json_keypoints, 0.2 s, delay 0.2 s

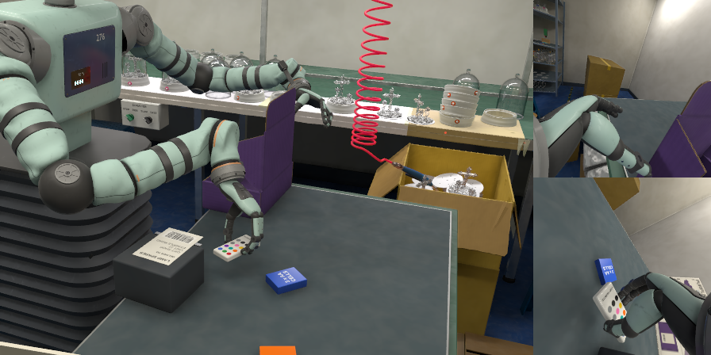R 524 -196 895, -12 -29 -95, 93 -37 0, 36, tips 12 14 104, 18 63 105, 4 61 106. L 517 307 995, 1 -87 -49, -100 -1 0, 81, tips 13 10 103, 18 -88 105, 3 -89 106. Base. Camera 842 -1044 1416, -28 88 -39, 95 32 4
{"right": {"points": [537.3, -161.5, 1008.8, 497.5, -185.3, 894.6, 549.5, -206.3, 894.6], "thumb": [12.3, 13.7, 104.5], "index": [18.0, 63.3, 105.0], "middle": [3.6, 61.4, 105.9]}, "left": {"points": [516.1, 411.2, 1054.0, 466.9, 306.1, 995.1, 567.5, 307.4, 994.6], "thumb": [12.8, 10.2, 103.3], "index": [17.7, -87.7, 104.7], "middle": [3.3, -89.1, 105.6]}, "base": [0.0, 0.0, 0.000]}

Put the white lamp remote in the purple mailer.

{"right": {"points": [481.9, -118.4, 1018.8, 456.6, -152.3, 904.6, 497.4, -158.0, 904.7], "thumb": [11.8, 24.0, 103.3], "index": [17.9, 62.1, 105.0], "middle": [3.7, 52.9, 103.3]}, "left": {"points": [516.0, 411.1, 1054.0, 466.8, 306.1, 995.0, 567.4, 307.5, 994.5], "thumb": [12.9, 10.5, 103.6], "index": [17.7, -89.6, 104.8], "middle": [3.4, -89.3, 105.5]}, "base": [0.0, 0.1, 0.000]}
